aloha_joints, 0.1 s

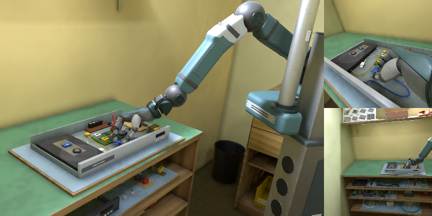R joints -90 53 94 -21 59, 26 707 38, -51 47 -72, 69 73 -1, 3, tips 15 34 124, 16 62 125, 6 43 71. Torso joints 618. Base. Camera -882 891 490, 89 -31 -33, -29 -95 10
[-1.567, 0.926, 1.636, -0.370, 1.025, 0.04, 0.015, 0.034, 0.124, 0.016, 0.062, 0.125, 0.006, 0.043, 0.071, 0.618, 0.000, 0.000, 0.000]

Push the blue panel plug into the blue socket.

[-1.557, 0.876, 1.647, -0.321, 0.948, 0.00, 0.016, 0.038, 0.123, 0.016, 0.059, 0.125, 0.006, 0.044, 0.069, 0.618, 0.000, 0.000, 0.000]
